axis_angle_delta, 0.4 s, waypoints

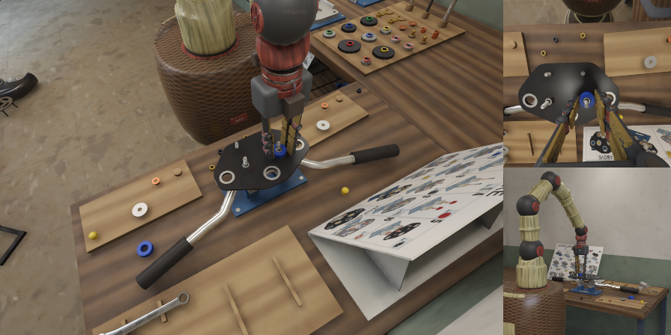R 493 -14 981, -1 0 -100, -5 100 0, 33. Camera 807 -197 1422, -54 20 -82, 43 90 -7

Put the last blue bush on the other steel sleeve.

position: 0.0 0.0 0.0; gripper: 5.0
